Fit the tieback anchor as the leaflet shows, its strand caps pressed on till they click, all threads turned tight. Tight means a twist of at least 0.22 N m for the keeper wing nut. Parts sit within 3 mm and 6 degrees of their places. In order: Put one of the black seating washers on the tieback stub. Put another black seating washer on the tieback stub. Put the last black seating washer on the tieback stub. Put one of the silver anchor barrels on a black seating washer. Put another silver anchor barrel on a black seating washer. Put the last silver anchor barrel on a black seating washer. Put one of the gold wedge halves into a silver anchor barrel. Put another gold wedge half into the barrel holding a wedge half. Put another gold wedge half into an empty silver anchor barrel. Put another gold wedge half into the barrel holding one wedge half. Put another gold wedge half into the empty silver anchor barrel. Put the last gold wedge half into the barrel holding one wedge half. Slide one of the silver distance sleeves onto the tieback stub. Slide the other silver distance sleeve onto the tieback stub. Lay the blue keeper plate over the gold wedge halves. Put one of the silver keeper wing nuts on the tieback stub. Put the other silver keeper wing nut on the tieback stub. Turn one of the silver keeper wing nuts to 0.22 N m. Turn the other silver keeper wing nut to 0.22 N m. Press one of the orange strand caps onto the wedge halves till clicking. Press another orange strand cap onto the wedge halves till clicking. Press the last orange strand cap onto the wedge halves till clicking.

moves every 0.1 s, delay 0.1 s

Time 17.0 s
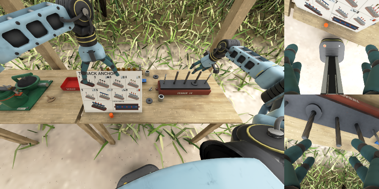C550 R589609395486594532409501458067t518458631i519541631m481541631r481459631e604559302 L455572339500600500593500537112t519566631i519434631m481434631r481566631e416529273

R450493470476476484500
R460494476481481486500
R475496484488488491500
R487497491493493496500
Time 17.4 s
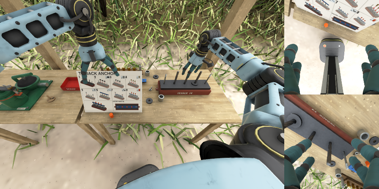C550 R574607385498600504424501435067t518458631i519541631m481541631r481459631e597559310 L455572339500600500593500537112t519566631i519434631m481434631r481566631e416528273

hold
hold
hold
hold
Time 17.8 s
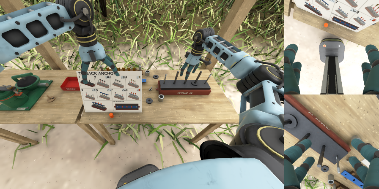C550 R572607384500600500426500432067t518458631i519541631m481541631r481459631e595559311 L455572339500600500593500537112t519566631i519434631m481434631r481566631e416528273

B502500498
B506498492
R499500499 B513496484
B520493476
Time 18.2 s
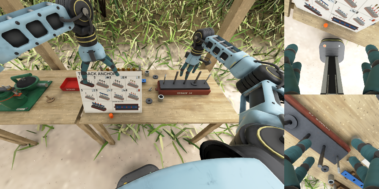C550 R572606384500600500426500432067t518458631i519541631m481541631r481459631e596559312 L455572339500600500593500537112t519566631i519434631m481434631r481566631e417529276

B526491468
B532489460
B537487453
B542484448
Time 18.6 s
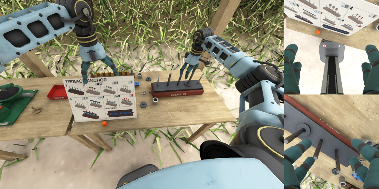C550 R572607384500600500426500432067t518458631i519541631m481541631r481459631e597559312 L455572339500600500593500537112t519566631i519434631m481434631r481566631e418529278

B546483443
B549482439
B551481435
B552480433
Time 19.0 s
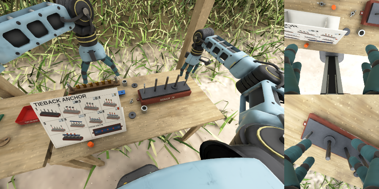C550 R572607384500600500426500432067t518458631i519541631m481541631r481459631e598559312 L455572339500600500593500537112t519566631i519434631m481434631r481566631e418529279

B553479433
B553479433
B552480434
B550482437
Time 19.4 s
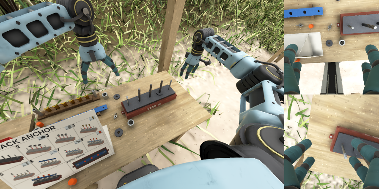C550 R572607384500600500426500432067t518458631i519541631m481541631r481459631e598559311 L455572339500600500593500537112t519566631i519434631m481434631r481566631e418528278

B547483441
B544484445
B540485450
B535487456
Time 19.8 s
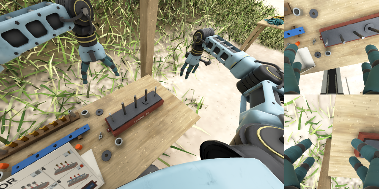C550 R572607384500600500426500432067t518458631i519541631m481541631r481459631e597559311 L455572338500600500593500537112t519566631i519434631m481434631r481566631e417528276

B529490463
B523492470
B517494478
B511497487
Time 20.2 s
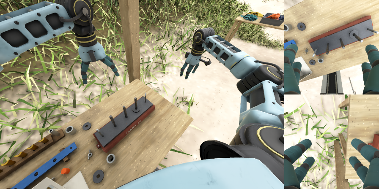C550 R572607383500600500426500432067t518458631i519541631m481541631r481459631e596559310 L455572338500600500593500537112t519566631i519434631m481434631r481566631e416528273

hold
hold
hold
hold
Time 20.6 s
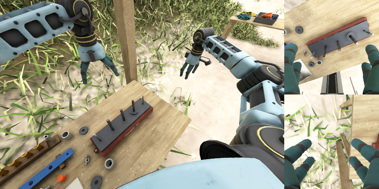C550 R572607384500600500426500432067t518458631i519541631m481541631r481459631e596559310 L455572338500600500593500537112t519566631i519434631m481434631r481566631e416528273

hold
hold
hold
hold
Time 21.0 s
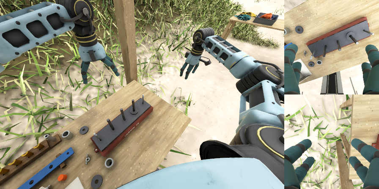C550 R572607384500600500426500432067t518458631i519541631m481541631r481459631e595559311 L455572339500600500593500537112t519566631i519434631m481434631r481566631e416529273

R499498497
hold
hold
R497500497500499500500t500499500i500501500m500502500r500498500 L498503498499502500500t500499500i500501500m500501500r500499500
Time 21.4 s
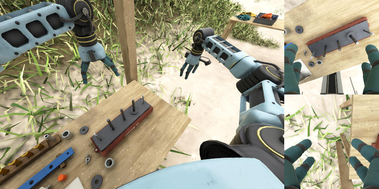C550 R572607384500600500426500432067t518458631i519541631m481541631r481459631e595559311 L455572339500600500593500537112t519566631i519434631m481434631r481566631e416529273

R481505485502495502500 L488519493495509498500t500488500i500512500m500512500r500488500
R464510471504491504500 L476538488490518497500
R449515459505487506500i500501500 L467554484486526497500t500489500i500511500m500511500r500489500
R440517452506485507500 L463562482484530497500t500489500i500511500m500511500r500489500
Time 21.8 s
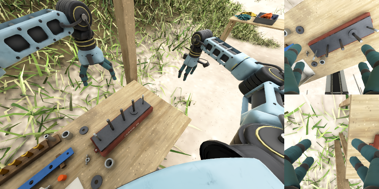C550 R565609379498600503431500428069t518457631i519542631m481542631r481458631e599560307 L450580336501600492597500524095t519555631i519444631m481444631r481556631e412534273

R437519450505484508500 L463565482483531499500t500489500i500511500m500511500r500489500
R437519449505483508500 L463565482483531500500t500498500i500504500m500504500r500496500
R438520449504483509500 L464565482483531502500t500487499i500521499m500521499r500479499
R437519449504483509500 L464565481483532504500t500498500i500503500m500503500r500497500
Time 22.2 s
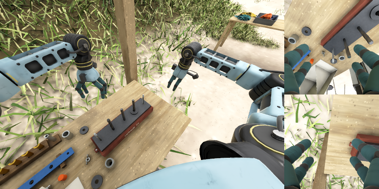C550 R545616363489599509446501416069t518457631i519542631m481543631r481458631e604561303 L438602331497596473599500488076t519546631i519454632m481454632r481546631e411546275

R437519449503483510500 L464565481483532506500t500485499i500521498m500521498r500479498
R436519450503483510500 L464565481484532507500t500503500i500495500m500495500r500505500
R437519449503483510500 L464565481485532508500
R438519448503483510500e485516511 L464565480486532510500i500490500m500490500r500510500
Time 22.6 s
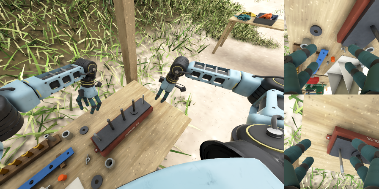C550 R523622347477597510463501407069t518457631i519542631m481543631r481458631e602565304 L425625324478588458588500453057t519538631i519465631m481465631r481535631e415557277

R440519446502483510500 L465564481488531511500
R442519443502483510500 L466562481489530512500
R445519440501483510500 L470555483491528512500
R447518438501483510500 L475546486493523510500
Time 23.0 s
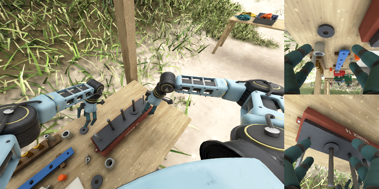C550 R503629329466594507481501402069t518457631i519542631m481543631r481458631e595572308 L413646318452577458566500425068t519542631i519458631m481458631r481542631e419569276

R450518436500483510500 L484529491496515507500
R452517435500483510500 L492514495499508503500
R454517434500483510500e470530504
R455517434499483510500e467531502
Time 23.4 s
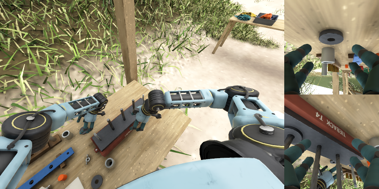C550 R486635308455589500501500400069t518457631i519542631m481543631r481457631e586582309 L408656315440571463552500415069t519542631i519458631m481458631r481542631e420573276

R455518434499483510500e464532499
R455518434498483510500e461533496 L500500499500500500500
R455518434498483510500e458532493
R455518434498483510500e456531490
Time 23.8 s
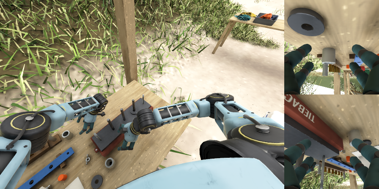C550 R471641286446584489521500402069t518457631i519542631m481543631r481458631e573593309 L407656316440571464552500414069t519542631i519458631m481458631r481542631e420573276

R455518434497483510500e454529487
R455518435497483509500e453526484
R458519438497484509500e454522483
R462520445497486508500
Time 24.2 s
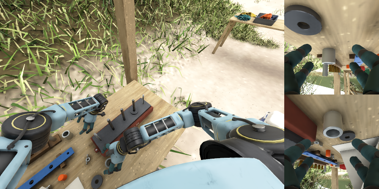C550 R455647264441577475539500408069t518457631i519542631m481543631r481457631e557603304 L408656316440571464552500414069t519542631i519458631m481458631r481542631e421573276

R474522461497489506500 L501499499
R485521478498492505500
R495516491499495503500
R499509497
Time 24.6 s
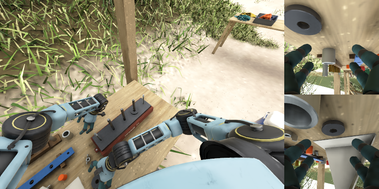C550 R447654252440572465551500414069t518457631i519542631m481543631r481457631e550606300 L408656316440571464552500414069t519542631i519458631m481458631r481542631e421573276

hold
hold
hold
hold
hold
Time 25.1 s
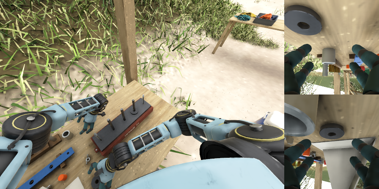C550 R447656251440571464552501414069t518457631i519542631m481543631r481457631e550606300 L408656316440571464552500414069t519542631i519458631m481458631r481542631e421573276

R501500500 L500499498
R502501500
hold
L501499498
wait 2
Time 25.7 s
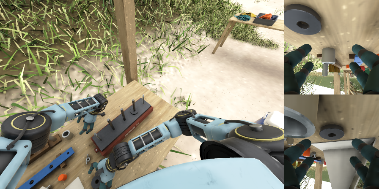C550 R447656251440571464552501414069t518457631i519542631m481543631r481457631e550606300 L408656315440571464552500414069t519542631i519458631m481458631r481542631e420573276

hold
R501488499 L500487499
R501476499 L500476499
R501471499 L500470499
R500474499 L500474498
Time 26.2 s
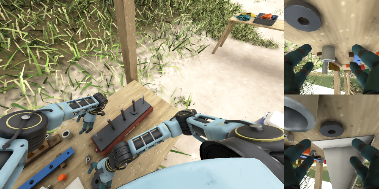C550 R447652251439571464552501414069t518457631i519542631m481543631r481457631e551605301 L408651315440571464552500414069t519542631i519458631m481458631r481542631e417568276

R500483499 L500483499
L500491499
hold
L501498499
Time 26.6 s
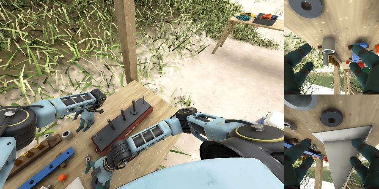C550 R447646251440571464552501414069t518457631i519542631m481543631r481457631e550605302 L408646315440571464552500414069t519542631i519458631m481458631r481542631e415565276

hold
hold
B501497499
B503488497
B506481496
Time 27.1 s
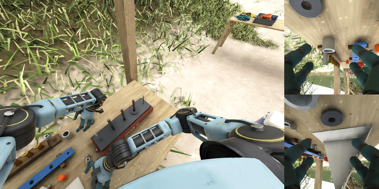C550 R447646252440571464552501414069t518457631i519542631m481543631r481457631e552605303 L408646316440571464552500414069t519542631i519458631m481458631r481542631e417565277

B505483496
hold
hold
hold
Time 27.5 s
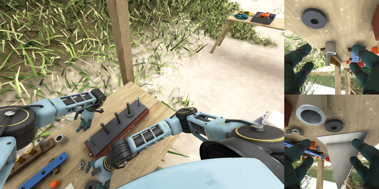C551 R446646251439570464552500414069t518457631i519542631m481543631r481457631e548605300 L407646314439571463552500414069t519542631i519458631m481458631r481542631e413565274

hold
hold
hold
hold
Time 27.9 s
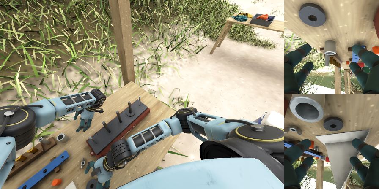C550 R447646252440571464552501414069t518457631i519542631m481543631r481457631e551605302 L408646315440571464552500414069t519542631i519458631m481458631r481542631e416565276

hold
hold
R493511493 L498511509501509498500
R487522488 L496523521502517495500
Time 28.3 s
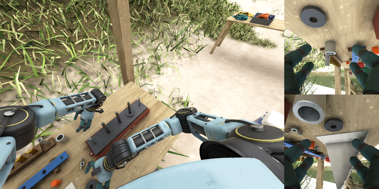C550 R447646251440571464552501414069t518457631i519542631m481543631r481457631e550605302 L408646315440571464551500414069t519542631i519458631m481458631r481542631e416566276

R485528485500499500500 L496528526503521494500
R487525486 L496525523503519495500
R492516490 L497516515502513496500
L499508507
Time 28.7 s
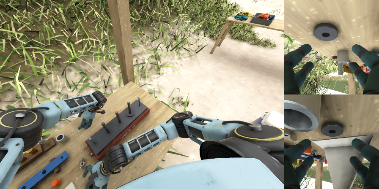C550 R442655247440571463552500415069t518457631i519542631m481543631r481457631e545608297 L406655324438576479532500405069t519542631i519458631m481458631r481542631e419570276

hold
hold
hold
L498506498
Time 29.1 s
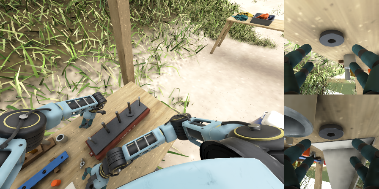C550 R442656246440571463552500415069t518457631i519542631m481543631r481457631e545608296 L406656325439577481529500404069t519542631i519458631m481458631r481542631e419570276

L495512497
L491517496501500501500
L490518495
L490515496
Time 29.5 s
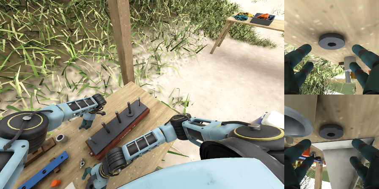C550 R442656246440571463552500415069t518457631i519542631m481543631r481457631e545608296 L404660325438576482529500404069t519542631i519458631m481458631r481542631e419573275

L493511496
L496506498
hold
R499500500
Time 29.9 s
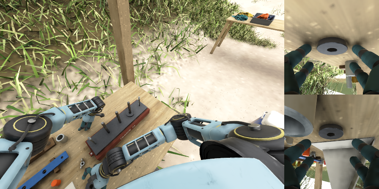C550 R441656247440571463552501415069t518457631i519542631m481543631r481457631e544609297 L401663324438576482529500404069t518543631i519457631m481458631r481542631e419575275

hold
L498504498500500500500
Li500499500
hold
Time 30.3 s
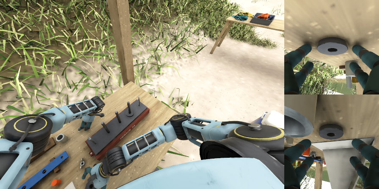C550 R441656247440571463552501415069t518457631i519542631m481543631r481457631e544608297 L401663324438577482529500404069t518543631i519458631m481458631r481542631e419575275

L498503498t500488500i500512500m500511500r500488500
L498501498
L499500498t501488500m500511500r500488500
Lt501488500i500512500m500512500r500488500
Li500512500m500512500r500488500
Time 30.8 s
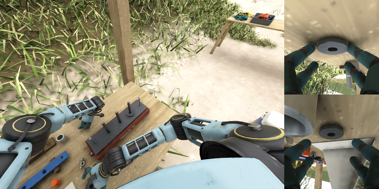C550 R441656247440571463552500415069t518457631i519542631m481543631r481457631e544608297 L401663324438577482529500404049t518532631i519467631m481470631r481529631e419575275

Lt500501500i500512500m500513500r500487500
Lt500497499i500505499m500503499r500497499
Lt500491498i500512497m500507497r500493497
Lt500485496i500518495m500513494r500488494
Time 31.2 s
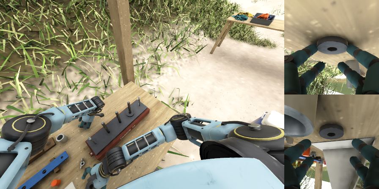C550 R441656247440571463552500415069t518457631i519542631m481543631r481457631e544608296 L401663324438576482529501404047t518531631i519469631m481480631r481519631e419575275

Lt500485496i500520494m500514494r500486494
Lt500484496i500523494m500511495r500489495
Lt500485497m500506498r500494498
L500500498m500502500r500498500
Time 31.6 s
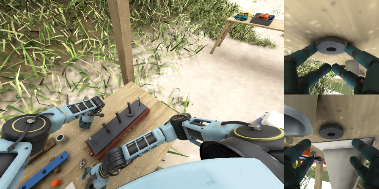C550 R441656247440571463552500415069t518457631i519542631m481543631r481457631e544608296 L401663324438576482529501404045t518529630i519469631m481493626r481507626e419575275

L500499498
L500497498
L500496498
L501494499t500487498i500520496m500499501r500501501
L501492499t500492499i500514498m500493503r500506503
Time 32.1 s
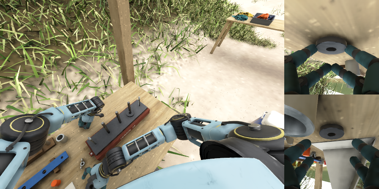C550 R442656246440571463552500415069t518457631i519542631m481543631r481457631e545608296 L401662323438576482529500404045t518529631i519468631m481492626r481507626e419574275

L501490499t500493499i500512498m500492503r500508503
L501489499
L501487499t500492499i500514498m500498501r500503501
L501485499t500491498i500516497m500502499r500498499
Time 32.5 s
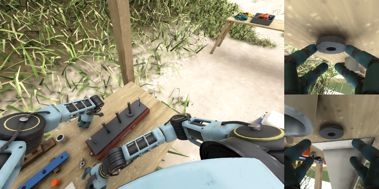C550 R442656246440571463552500415069t518457631i519542631m481543631r481457631e545608296 L401659324438576482529500404046t518530631i519468631m481485629r481514629e417571275

L501482499500497500500t500489498i500518496m500504498r500496498
L502482499500493500500t500487497i500520495m500506497r500494497
L504479498500488500500t500486497i500522494m500506497r500494497
L509477497500483500500t501485497i500524494m500506498r500494498
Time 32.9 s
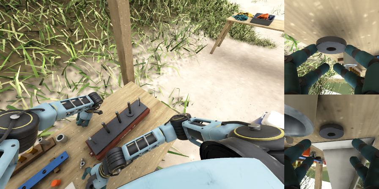C550 R442656246440571463552500415069t518457631i519542631m481543631r481457631e545608296 L402653323440576478535500406045t518529631i519468631m481491626r481509626e415568275

L514475495500479500500
L518476493500477500500
L520477492500477500500i500523494
L521478491499477500500
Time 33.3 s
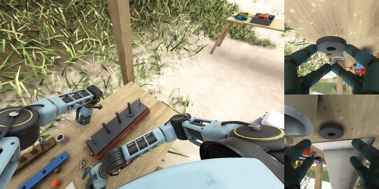C550 R442656246440571463552500415069t518457631i519542631m481543631r481457631e545608296 L407645321447577464557501418045t519529631i519469631m481493626r481507626e418566277

L522478491499477500500
L522479491500477500500
L522479491500477501500
L521479490500477501500
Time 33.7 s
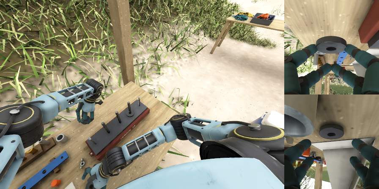C550 R441656246440571463552500415069t518457631i519542631m481543631r481457631e544608296 L414638319459577451577500437045t519529631i519468631m481493626r481507626e420565278

L521478490499477500500
L521478490500477500500
L521478491500477500500
L521478491500477500500e496490500
